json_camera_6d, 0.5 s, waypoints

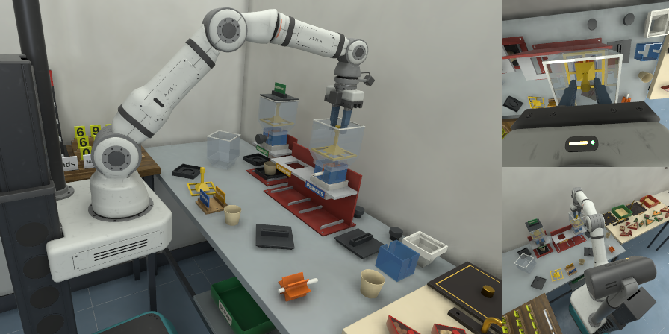R 268 -119 1038, -7 92 38, 52 36 -78, 33. Base. Camera 585, 7 -92 -38
{"arm": {"position": [0.268, -0.119, 1.038], "rotation": [0.853, -0.140, 0.502, 0.517, 0.357, -0.778], "gripper": 0.033}, "base": [0.000, 0.000, 0.000]}

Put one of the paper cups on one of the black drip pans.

{"arm": {"position": [0.282, -0.170, 0.981], "rotation": [0.886, -0.118, 0.449, 0.459, 0.365, -0.810], "gripper": 0.073}, "base": [0.000, 0.000, 0.000]}
